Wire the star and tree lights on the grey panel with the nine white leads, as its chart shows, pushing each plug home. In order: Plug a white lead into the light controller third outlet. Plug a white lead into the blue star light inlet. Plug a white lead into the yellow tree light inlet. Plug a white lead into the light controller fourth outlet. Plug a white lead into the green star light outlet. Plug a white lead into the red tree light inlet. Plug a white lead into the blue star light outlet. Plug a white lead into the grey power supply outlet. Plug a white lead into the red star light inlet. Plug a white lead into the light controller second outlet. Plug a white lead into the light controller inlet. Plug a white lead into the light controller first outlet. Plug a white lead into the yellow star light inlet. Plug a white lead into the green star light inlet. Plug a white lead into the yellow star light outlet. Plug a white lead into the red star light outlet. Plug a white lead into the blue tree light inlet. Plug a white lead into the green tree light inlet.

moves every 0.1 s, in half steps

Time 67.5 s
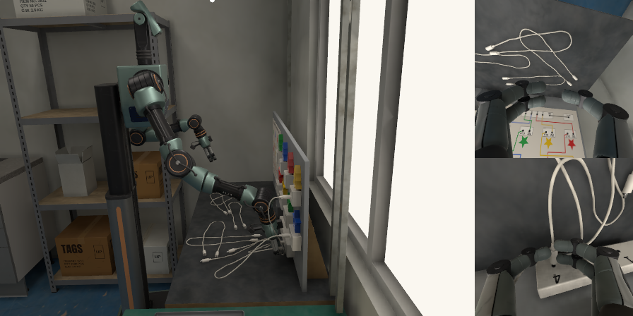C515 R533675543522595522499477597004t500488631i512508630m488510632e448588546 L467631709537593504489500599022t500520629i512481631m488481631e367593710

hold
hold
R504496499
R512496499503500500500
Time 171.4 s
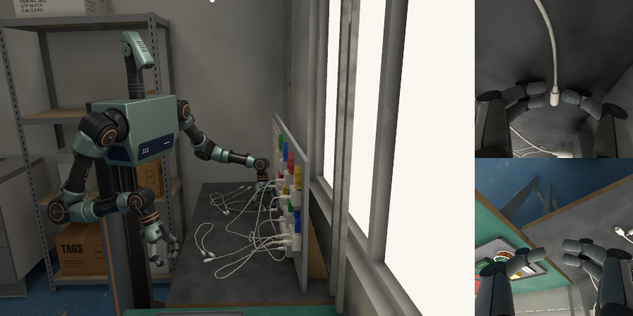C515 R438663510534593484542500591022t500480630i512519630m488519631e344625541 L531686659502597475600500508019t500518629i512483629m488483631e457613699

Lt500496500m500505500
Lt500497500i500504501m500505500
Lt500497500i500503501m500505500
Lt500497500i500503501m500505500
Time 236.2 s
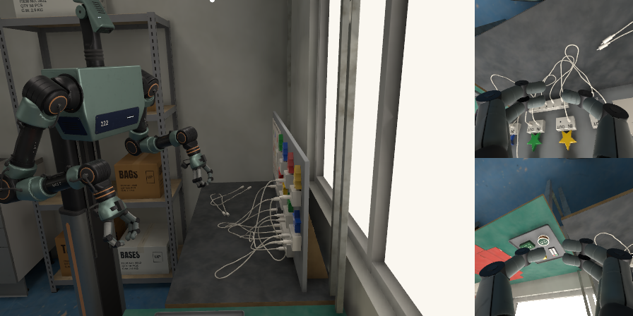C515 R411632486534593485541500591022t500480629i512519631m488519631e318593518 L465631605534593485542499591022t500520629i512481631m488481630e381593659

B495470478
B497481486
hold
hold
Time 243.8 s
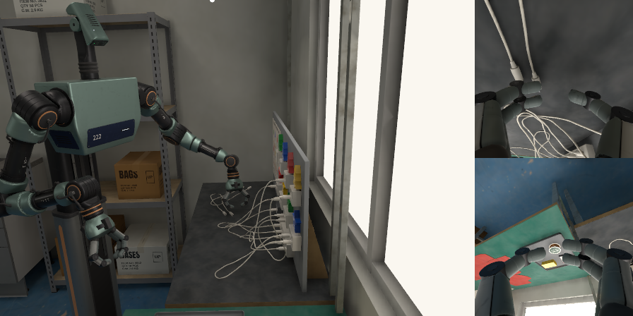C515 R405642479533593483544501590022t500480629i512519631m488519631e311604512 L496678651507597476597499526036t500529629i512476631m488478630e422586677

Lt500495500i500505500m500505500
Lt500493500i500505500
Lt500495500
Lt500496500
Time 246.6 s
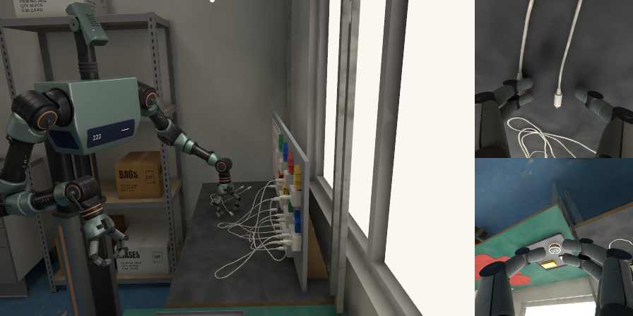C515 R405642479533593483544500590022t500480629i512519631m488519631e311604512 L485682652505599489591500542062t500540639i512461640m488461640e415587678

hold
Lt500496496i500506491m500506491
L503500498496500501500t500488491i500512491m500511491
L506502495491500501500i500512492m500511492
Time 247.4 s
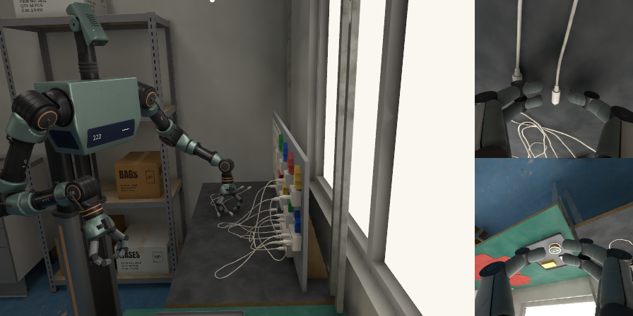C515 R405642479533593483544500590022t500480629i512519631m488519631e311604512 L487683650503598479591506542034t500528629i512476631m488477631e417587677

L504504495490498503500t500497501
L504504495491498501500t500493500
L504504495t500494498i500501499m500502499
L502506496497500500500t500499500i500501500m500501500
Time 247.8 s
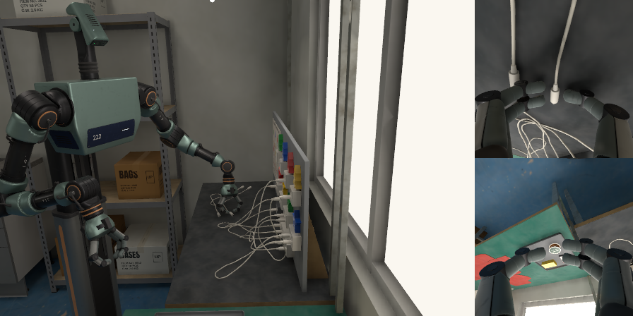C515 R405642479533593483544501590022t500480629i512519631m488519631e311604512 L488685649502596473590510542024t500521629i512480630m488481631e419589675

L500506497t500499499i500502499m500503499
L500506497t500495498i500506498m500506498
Lt500499500i500501500m500501500
Lt500499501i500499501m500498501
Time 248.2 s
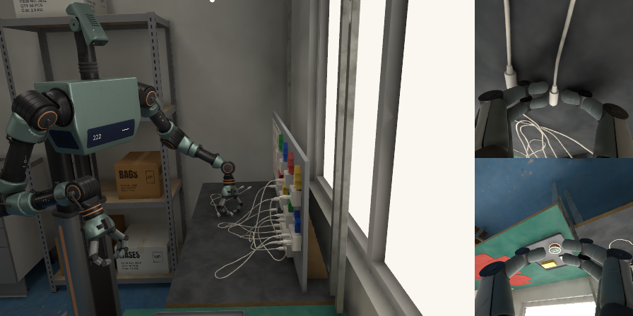C515 R405642479533593483544500590022t500480629i512519631m488519631e311604512 L489686649502596472590510542019t500519628i512483630m488483630e419590673

Lt500500501i500501501m500501501
Lt500496501i500504501m500504500
Lm500505500
Lt500495500i500505500m500505500
Lt500496500i500505500m500505500
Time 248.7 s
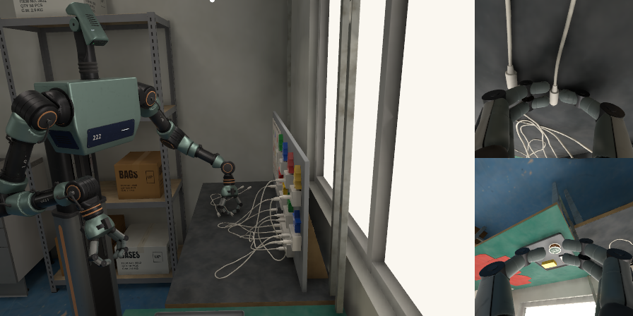C515 R405642479533593483544500590022t500480629i512519631m488519631e311604512 L489686649502596472590510542013t500516629i512486630m488487630e419590674

Lt500497500m500505500
Lt500502500i500504501m500501500
Lt500502500i500501501m500499500
Lt500494496i500503498m500505497
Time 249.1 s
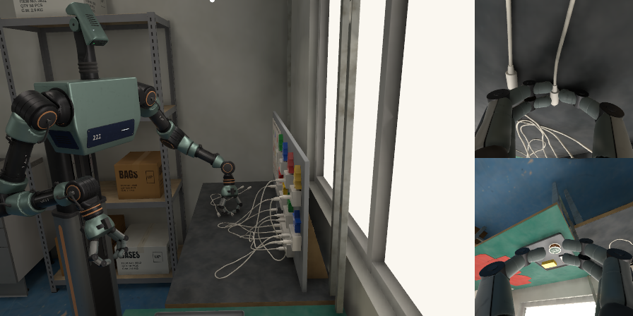C515 R405642479533593483544500590022t500480629i512519631m488519631e311604512 L489686649502596472590510542009t500515630i512490630m488489631e419590674

Lt500486491i500509494m500511493
Lt500480487i500514491m500517490
L500492500t500481487i500514491
L497484500t500482488i500512493m500516491
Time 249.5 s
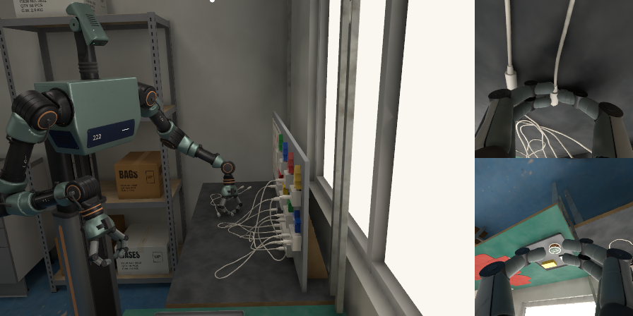C515 R405642479533593483544500590022t500480629i512519631m488519631e311604512 L489685649502596472590510542005t500513629i512492629m488489631e419589674

L497474500t500484490i500510495m500515492
L499464498t500486491m500514493
L499458498t500485490m500515492
L499460498
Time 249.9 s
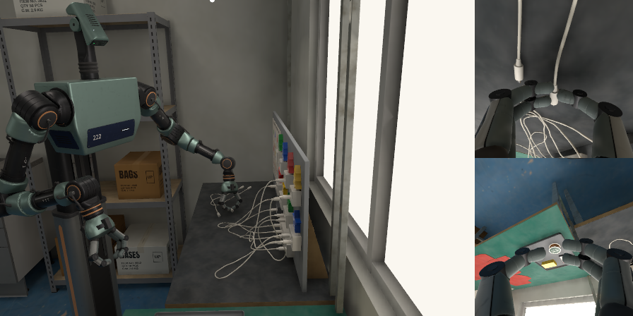C515 R405642479533593483544501590022t500480629i512519631m488519631e311604512 L489679649502596472590510542005t500513630i512492630m488489631e419585678

L497472500
L499486498
hold
hold
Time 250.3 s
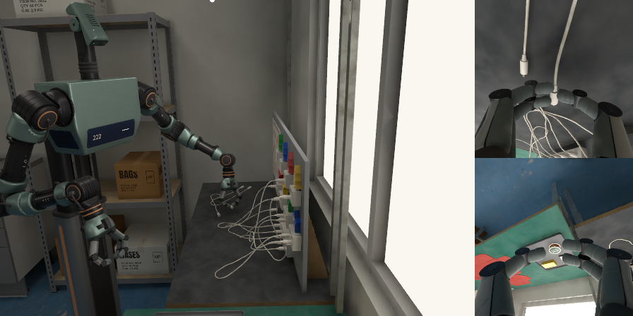C515 R405642479533593483544501590022t500480629i512519631m488519631e311604512 L489676649502596472590510542005t500513630i512492630m488489631e419582681

hold
L473486497
L449472490
L443456465502492499500
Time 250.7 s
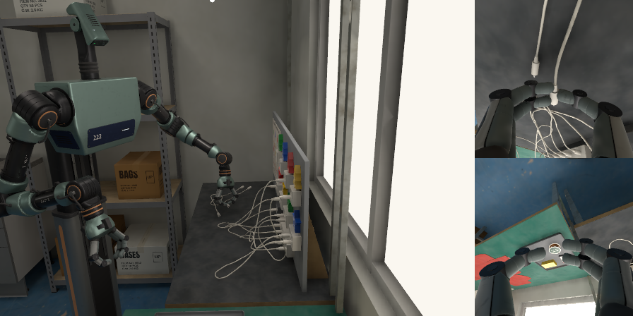C515 R405642479533593483544501590022t500480629i512519631m488519631e311604512 L482673648502596473590510542005t500513630i512492630m488489631e418577685

L450444435502482496500t500484489i500511493m500516491
L471444412503474493500t500485490i500510494m500515492
R499500498 L489448399504468492500
L503450394506460491500
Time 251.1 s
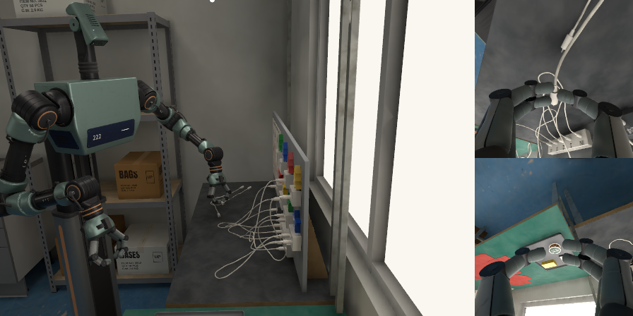C515 R405642480533593483544501590022t500480629i512519631m488519631e311604512 L478662630512597477580504559005t500513630i512492630m488490632e416570690

L508452398507456490500
L509456407510458490500
L509458413510460490500t500484489i500511494m500516491
L509462417510460493500
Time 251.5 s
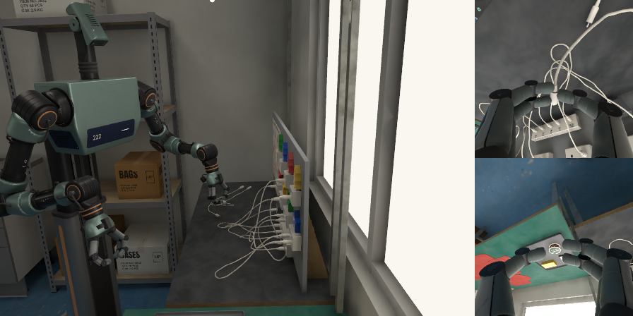C515 R405642480533593483544501590022t500480629i512519631m488519631e311604513 L480653611524596488559495580005t500513630i512493630m488490632e407593673

L512466420510462493500t500482487i500513492m500517489
L514468423511464495500t500479484i500515490m500520487
L526472420513462493500
L541476416514458495500
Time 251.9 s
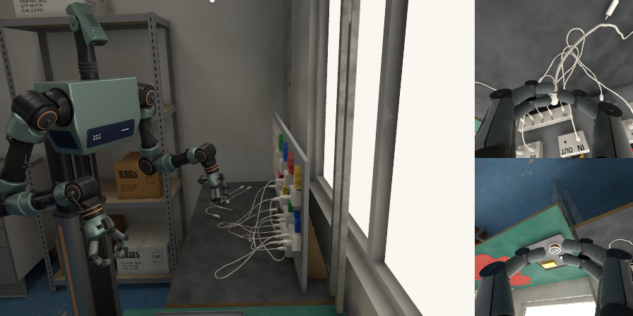C515 R405642479533593483544501590022t500480629i512519631m488519631e311604513 L484647595529596503535487593005t500513630i512493630m488490632e400611637

L562482426515458497500
L587490450513462498500t500481486i500514492m500518489
L606498473512466496500t500482488i500512493m500517490
L612504491510470497500t500481486i500513491m500518489
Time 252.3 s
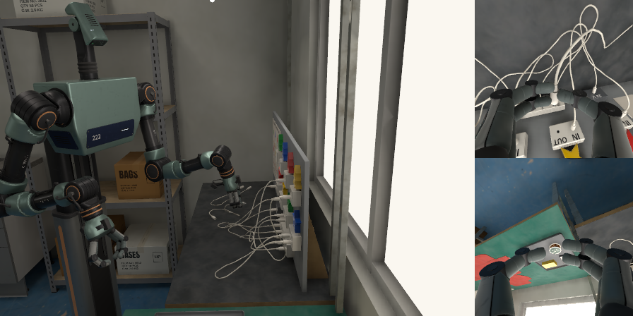C515 R405642479533593483544500590022t500480629i512519631m488519631e311604513 L503646586528594519510478597005t500513630i512493630m488490632e414611610

L609506501506480498500t500479484i500515490m500520487
L604504501
L589502500
L572500500499500498500
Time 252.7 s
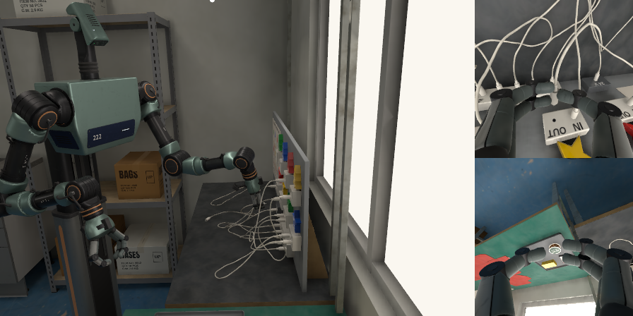C515 R405642479533593483544500590022t500480629i512519631m488519631e311604513 L521647586526594523503476597005t500513630i512493630m488490632e435604606

L543500501
L518498502
hold
Lt500482487i500512492m500517490
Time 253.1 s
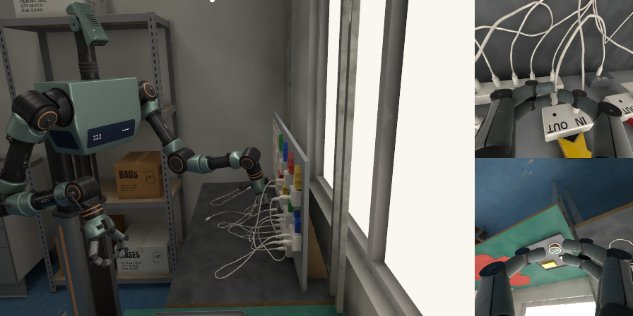C515 R405642479533593483544500590022t500480629i512519631m488519631e311604513 L527647586527594522503476597005t500513630i512493630m488490632e440601606

Lt500484489i500511493m500516491
L507498503
L521496505501500502500
L530496503
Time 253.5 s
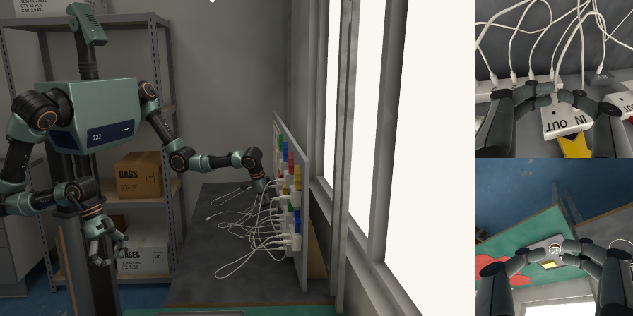C515 R405642479533593483544500590022t500480629i512519631m488519631e311604513 L529647586527594523503476597005t500513630i512493630m488490632e442600606

L528496502500500503500
L523496501
L516496501
L510498500
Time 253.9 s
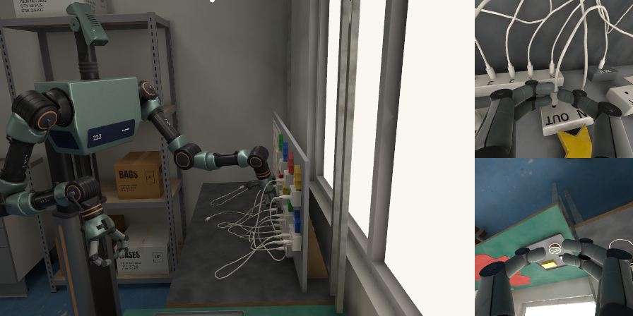C515 R405642479533593483544500590022t500480629i512519631m488519631e311604513 L534647586525594523504476597005t500513630i512493630m488490632e447596605

L508496501
L513494501
L514496499
L514496499t500483488
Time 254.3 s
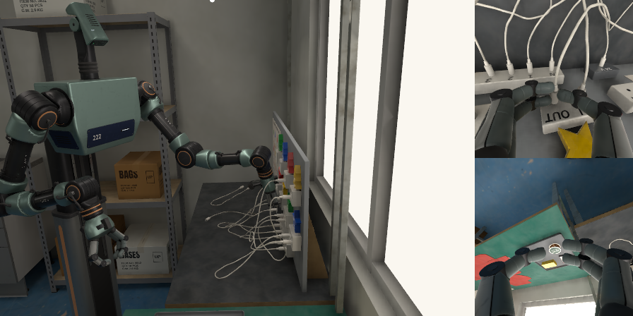C515 R405642479534593483544500590022t500480629i512519631m488519631e311604513 L537647586525594523504476597005t500513631i512493630m488490632e449595604

L516494498t500481486i500513491m500518489
L517494500t500479484i500515490m500519487
L519494499t500478483m500520487
L517494500
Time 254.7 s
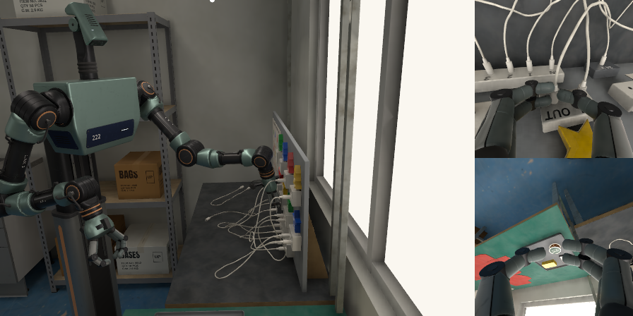C515 R404642479534593483544500590022t500480629i512519631m488519631e311604513 L538647586524594523504476597005t500513631i512493630m488490632e451593604

hold
hold
L503496500
L496498501
L493500500
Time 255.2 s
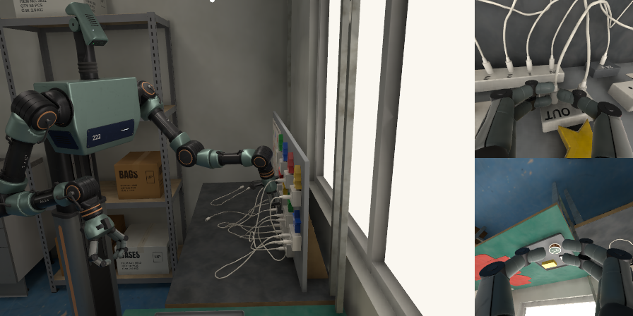C515 R405642479533593483544500590022t500480629i512519631m488519631e311604513 L538647586525594523504476597005t500513631i512493630m488490632e450594604

L490500500
Lt500480485i500514491m500519488
Lt500478483i500516489m500521487
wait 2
L493500500
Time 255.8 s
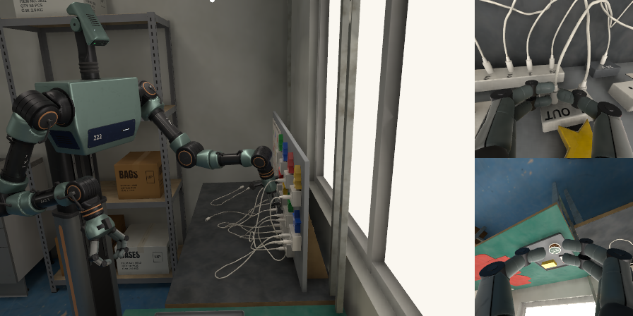C515 R405642479533593483544500590022t500480629i512519631m488519631e311603513 L538647586526594522503476597005t500513631i512493631m488490632e449594604

L496498501
Lt500484488i500510492m500514490
Lt500497496i500498497m500501495
Lt500506498i500489500m500492498
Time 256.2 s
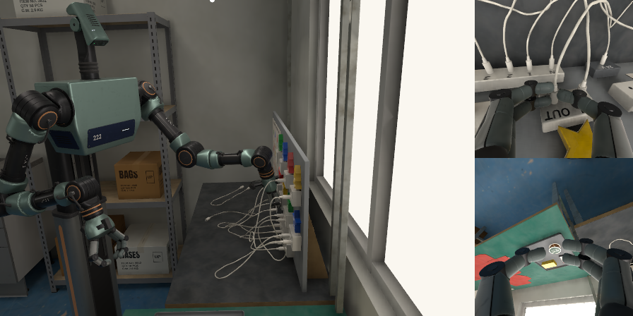C515 R405642479533593483544500590022t500480629i512519631m488519631e310603513 L538647586525594522504476597006t500513630i512491630m488489631e450594604

Lt500508499i500488500m500491498
Lt500509500i500489501m500491500
Lt500504501i500495501m500496501
Li500499501
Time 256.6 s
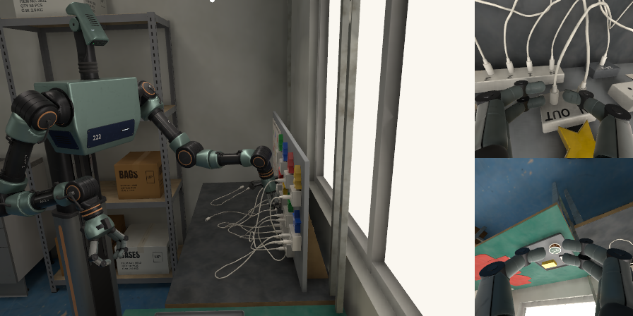C515 R405642479533593483544500590022t500480629i512519631m488519631e311604513 L537647586525594522504476597024t500521629i512480630m488481630e449594604

Lt500499500i500501500
Li500501500
L498498501
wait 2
L480484497
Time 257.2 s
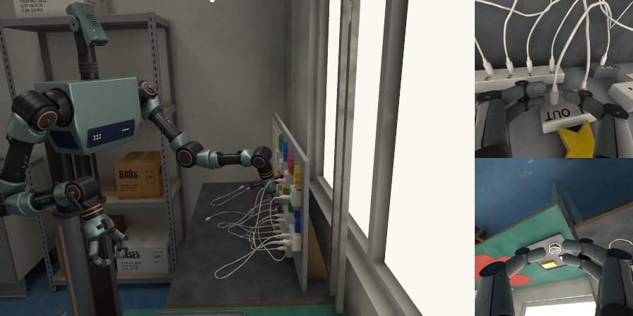C515 R405642479533593483544500590022t500480629i512519631m488519631e311604513 L537647586525594522504476597022t500520629i512481631m488481631e449594604

L459470495499502498500
L428466495494510499500
L407472501491516501500
L394478503487522502500
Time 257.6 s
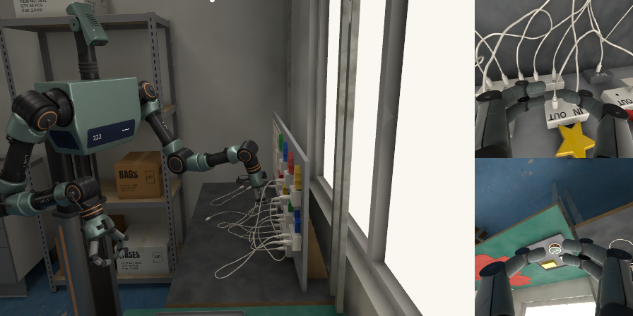C515 R405642479533593483544500590022t500480629i512519631m488519631e311604513 L522640585527595516511480597022t500520629i512481631m488481631e439602608

L390482505484526502500
L390488508485530503500
L391492512484530504500
L390496522484530504500
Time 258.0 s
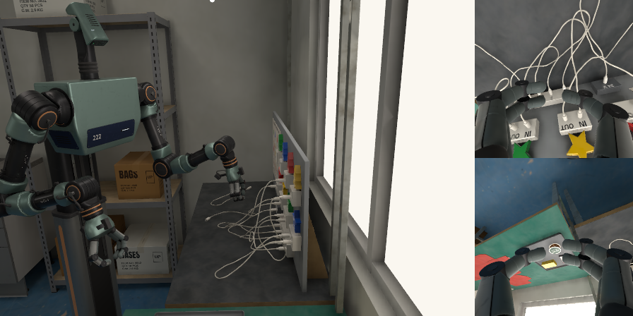C515 R405642479533593483544500590022t500480629i512519631m488519631e311604513 L500638586528596499531492595022t500520629i512481631m488481631e421610620

L397504535485526506500
L403514550489520505500
L416524565491514504500
L434532580495508504500
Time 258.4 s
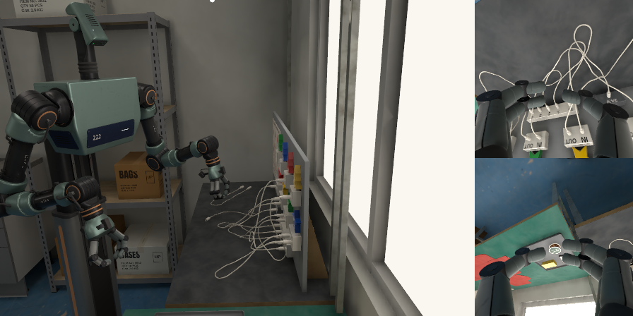C515 R405642479533593483544500590022t500480629i512519631m488519631e311604512 L483641595525596490543499590022t500520629i512481631m488481631e407609645

L454536590
L477540595
L495540592
L509532575
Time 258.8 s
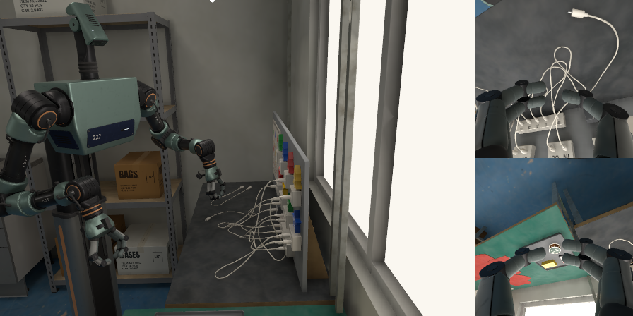C515 R405642480534593483544500590022t500480629i512519631m488519631e311604512 L478650616523597489544500590022t500520629i512481631m488481631e408590676

L513522555
L509512530
hold
hold
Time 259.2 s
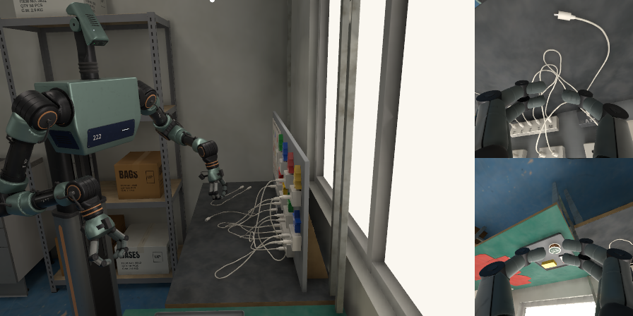C515 R405642479533593483544500590022t500480629i512519631m488519631e311604513 L480652621523597489544500590022t500520629i512481631m488481631e412580684

hold
R497494500 L498492501
R498480501e500482500 L498480501e501480502
R500464500e500464500 L498464501e500464500
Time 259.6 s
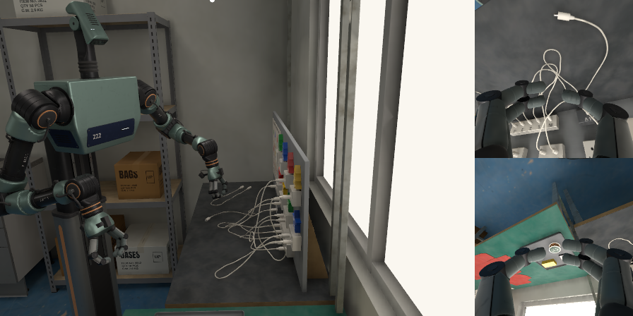C515 R405639480533593483544500590022t500480629i512519631m488519631e311603512 L480649621523597489544500590022t500520629i512481631m488481631e413578685

R499452498e501454502 L499452498e499456498
R497456500e500454500 L499454498e499456498
R497466500e500464503 L499466498e496468498
Re500480503 L498482501e496482498
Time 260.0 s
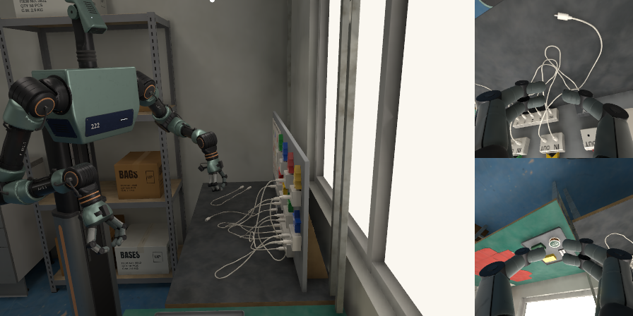C515 R405631480533593483544500590022t500480629i512519631m488519631e311594512 L480642621523597489544500590022t500520629i512481631m488481631e412570684

hold
hold
hold
hold
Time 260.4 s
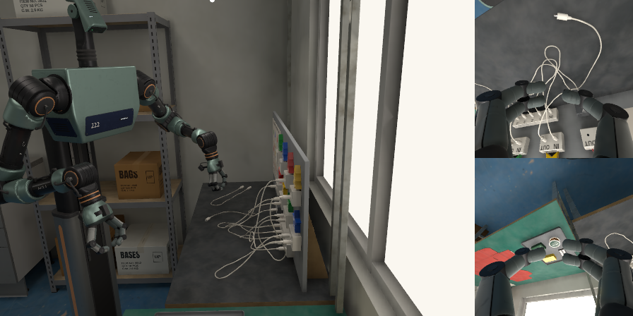C515 R405632480533593483544500590022t500480629i512519631m488519631e311593513 L480642621523597489544500590022t500520629i512481631m488481631e412570684

B501504500
B503515501
L500498500 B505531502
R505496506 B507545503
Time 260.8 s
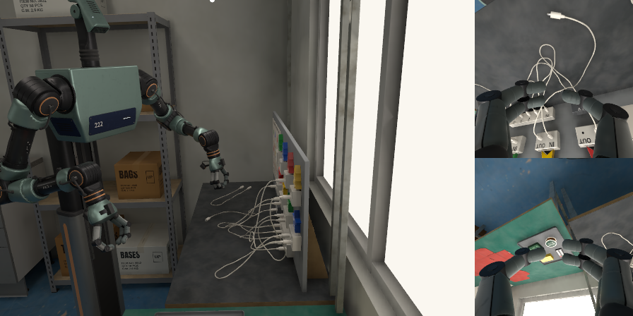C515 R409632485534593484544500590022t500480629i512519631m488519631e314593517 L483640627524597489544499590022t500520629i512481631m488481631e415570689

B509555504
B510559505
B510556504
B508547503
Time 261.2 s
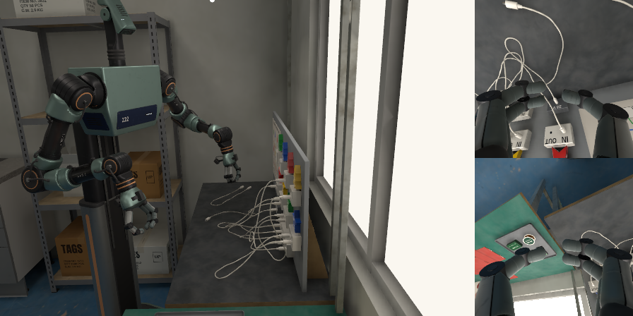C515 R425631507533593483543501590022t500480629i512519631m488519631e329593535 L498642650523597489543500591022t500520629i512481631m488481631e427570709

B506532502
B503515501
hold
hold
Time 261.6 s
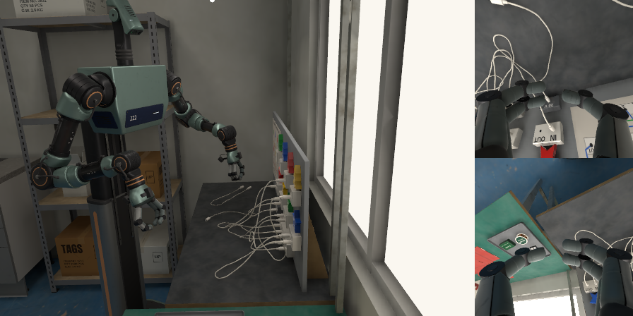C515 R428631511534593484542501591022t500480629i512519631m488519631e333593541 L501641654524597489542500591022t500520629i512481631m488481631e432570715

hold
hold
hold
hold
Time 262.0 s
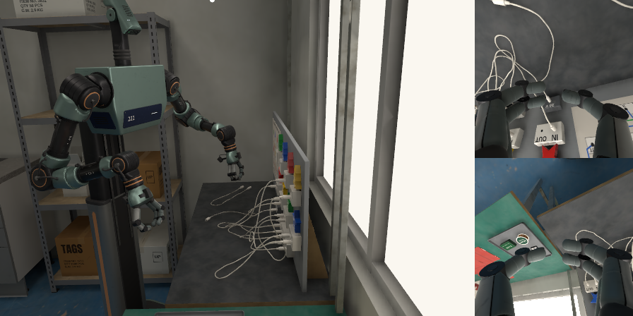C515 R428631511534593484542501591022t500480629i512519631m488519631e334593542 L501641654524597489542500591022t500520629i512481631m488481631e432570715

hold
hold
hold
hold
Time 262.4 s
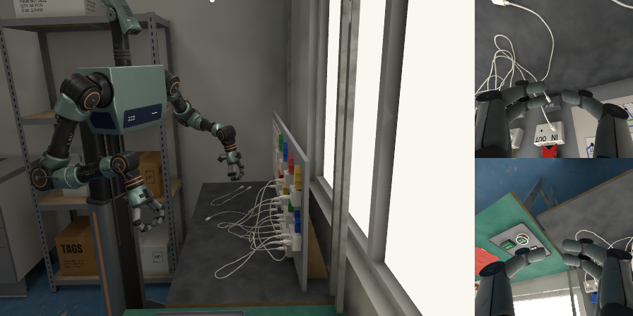C515 R428631511534593484542500591022t500480629i512519631m488519631e334593542 L501641654524597489542500591022t500520629i512481631m488481631e432570716

L502506523500494500500
L508514549502486499500
L513522577502476499500
L514528591502466499500
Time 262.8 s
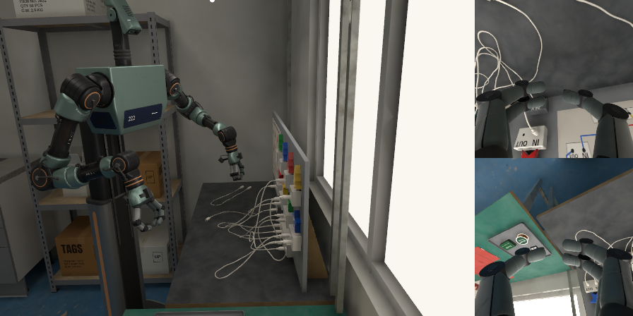C515 R428631511534593484542500591022t500480629i512519631m488519631e334593542 L503645665525597493531499595022t500520629i512481631m488481631e435561720

L515530600504458499500
L515530603506452498500
L516530604507446500500
L516530602506444501500
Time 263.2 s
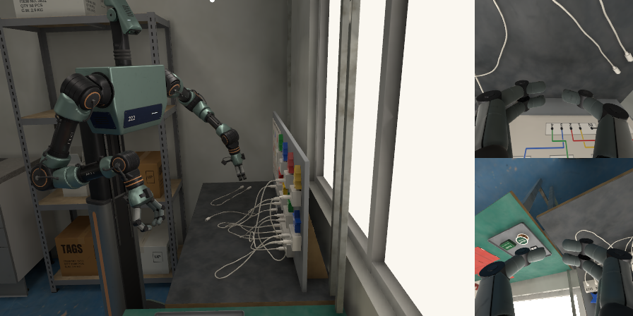C515 R428631511534593484542500591022t500480629i512519631m488519631e334593542 L507652687526597506496495600022t500520629i512481631m488481631e440551724

L516530602506442501500
L516530604507442500500
L516530602507442500500
L518530603507442503500
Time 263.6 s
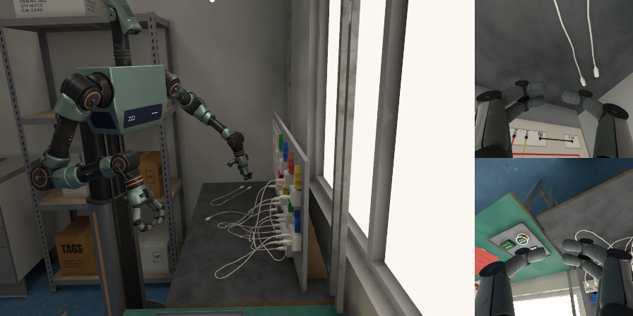C515 R428631511534593484542500591022t500480629i512519631m488519631e334593542 L510658706521596518461492592022t500520629i512481631m488481631e439556723

L518530603505446504500
L518532603507450503500
L517540596506456501500
L515546586504462502500
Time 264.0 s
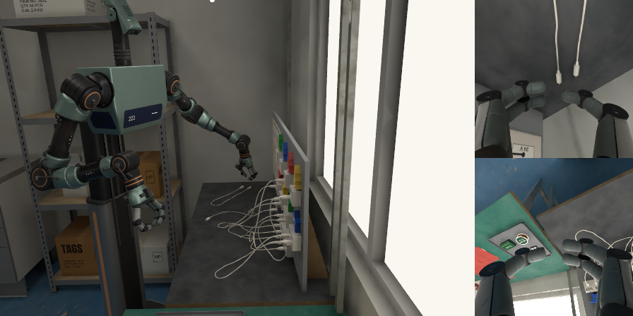C515 R428631511534593484542501591022t500480629i512519631m488519631e334593542 L514666729509596527429488569022t500520629i512481631m488481631e441566716

L509548557503472500500
L504546529503482500500
L500530510503492500500
hold
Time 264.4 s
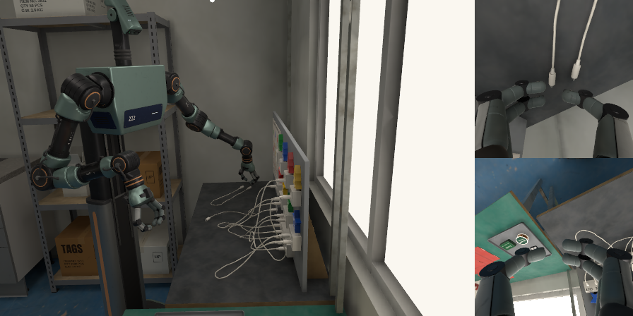C515 R428631511534593484542501591022t500480629i512519631m488519631e334593542 L515674736505596528421486560022t500520629i512481631m488481631e447575706

hold
hold
L497518500
L494538499
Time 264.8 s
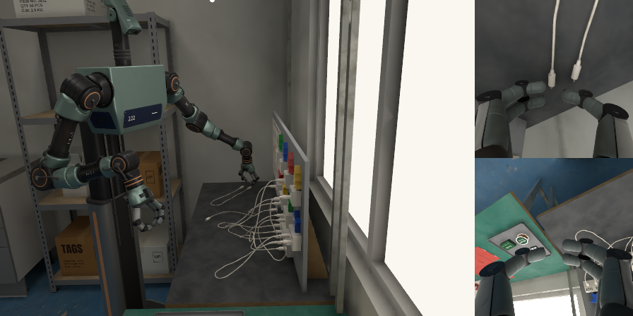C515 R428631511534593484542501591022t500480629i512519631m488519631e334593542 L515677736505596529421486560022t500520629i512481631m488481631e447576705

L495546496
L498540497502502499500
L498528497
L496518498
